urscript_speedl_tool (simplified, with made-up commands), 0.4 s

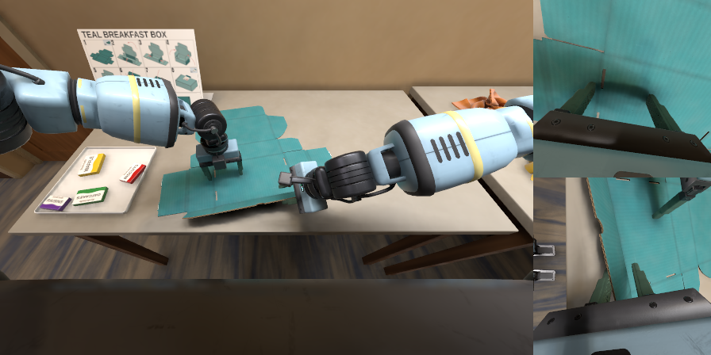R 52 429 246, -45 84 30, -20 -42 88, 34. L -135 467 342, 0 100 -1, 98 0 22, 90. Base. Head 0 55. Camera 482, 0 82 57, 100 0 0

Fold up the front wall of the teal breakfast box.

right: speedl(in_tool([0.000, 0.004, 0.000, 0.00, 0.00, 0.00]), a=5)
right: rq_move(255)
left: speedl(in_tool([0.000, 0.000, 0.000, 0.00, 0.00, 0.00]), a=5)
left: rq_move(47)
set_base([0.000, 0.000, 0.000])
set_head([0.00, 0.00])
